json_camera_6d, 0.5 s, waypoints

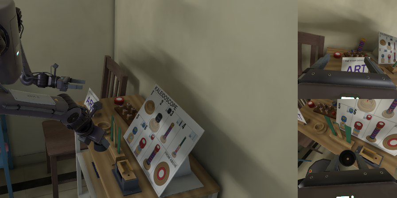R -184 163 1169, 27 50 83, 85 28 -44, 52. L -366 -79 1678, 99 10 11, 8 28 -96, 110. Base. Camera 818, 6 -90 -44
{"right": {"position": [-0.184, 0.163, 1.169], "rotation": [0.452, -0.822, 0.346, 0.851, 0.281, -0.445], "gripper": 0.052}, "left": {"position": [-0.366, -0.079, 1.678], "rotation": [0.123, -0.955, -0.270, 0.077, 0.281, -0.957], "gripper": 0.110}, "base": [0.000, 0.000, 0.000]}

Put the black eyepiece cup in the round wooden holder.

{"right": {"position": [-0.241, 0.112, 1.354], "rotation": [0.494, -0.808, 0.323, 0.815, 0.300, -0.497], "gripper": 0.047}, "left": {"position": [-0.366, -0.079, 1.679], "rotation": [0.123, -0.955, -0.270, 0.077, 0.280, -0.957], "gripper": 0.110}, "base": [0.000, 0.000, 0.000]}
